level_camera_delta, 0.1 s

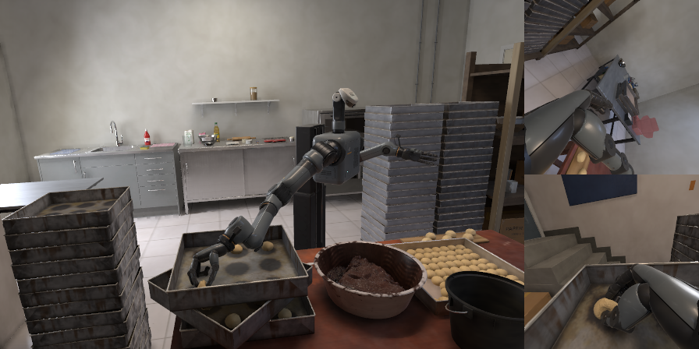R -209 553 886, -6 71 -70, -100 -9 0, 19, tips 17 27 124, 25 63 125, 6 63 125, -13 41 65. L 908 337 1727, 43 -2 -90, -84 -37 -40, 96, tips 17 13 122, 29 -106 123, 6 -107 125, -18 -107 121. Base. Camera 722, -1 23 97, 100 4 0

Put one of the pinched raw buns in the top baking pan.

R500500500500500500501t499500500i500502500m500502500r500500501 L500500500 B500500500
